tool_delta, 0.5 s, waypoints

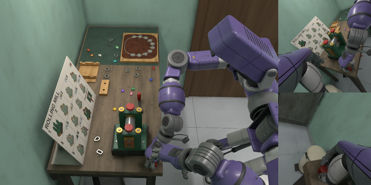R 65 1079 545, 0 100 0, -72 0 -69, 16, tips 15 32 124, 24 63 125, 6 63 125, -10 40 60. L 104 823 409, 0 100 0, 75 0 -66, 96, tips 15 12 123, 21 -106 124, 4 -106 125, -13 -107 122. Base. Camera 1095, 0 74 67, 100 1 0

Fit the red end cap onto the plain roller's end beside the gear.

R499500443499503502485t502515495i499493498m500492497r500502496 L500500500 B500500500
